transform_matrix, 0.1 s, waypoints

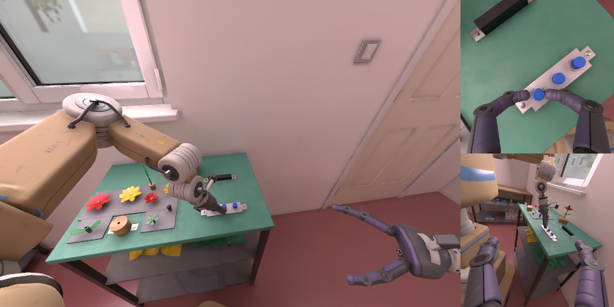R 357 -154 168, -8 97 -21, 97 12 19, 126, tips 0 -74 146, 0 74 147. L 408 214 20, 40 -5 -91, -11 -99 0, 22, tips 0 20 130, 0 -19 131. Base. Camera 112 30 530, 75 29 -60, 36 -93 0
right matrix: -0.216 0.973 -0.080 0.357 0.193 0.123 0.973 -0.154 0.957 0.195 -0.214 0.168; gripper: 0.126; thumb: 0.000 -0.074 0.146; index: 0.000 0.074 0.147
left matrix: 0.907 -0.112 0.405 0.408 -0.102 -0.994 -0.046 0.214 0.408 0.000 -0.913 0.020; gripper: 0.022; thumb: 0.000 0.020 0.130; index: 0.000 -0.019 0.131
base: 0.000 0.000 0.000

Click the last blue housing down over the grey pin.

right matrix: -0.217 0.973 -0.080 0.356 0.194 0.123 0.973 -0.154 0.957 0.195 -0.215 0.168
left matrix: 0.907 -0.107 0.408 0.409 -0.096 -0.994 -0.046 0.213 0.411 0.002 -0.912 0.030
base: -0.001 0.000 0.000
